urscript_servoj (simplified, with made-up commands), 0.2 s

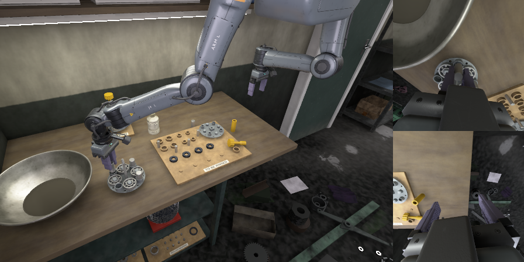R joints -19 -2 -5 108 69 -87 -65, 273 -281 1001, 0 0 -100, 0 -100 0, 94. L joints 7 7 48 61 3 -71 -16, 319 560 897, -1 0 -100, 58 -82 -1, 22. Torso joints 739. Base. Camera -345 695 1519, 60 -53 -60, -63 -77 4
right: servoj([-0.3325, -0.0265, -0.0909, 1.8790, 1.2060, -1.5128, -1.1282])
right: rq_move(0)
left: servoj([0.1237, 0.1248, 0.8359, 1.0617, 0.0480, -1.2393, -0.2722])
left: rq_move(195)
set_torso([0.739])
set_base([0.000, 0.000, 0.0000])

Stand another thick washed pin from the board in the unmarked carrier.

left: servoj([0.1337, 0.1344, 0.8368, 1.0162, 0.0454, -1.2067, -0.2713])
left: rq_move(255)
set_base([0.000, 0.000, -0.0003])
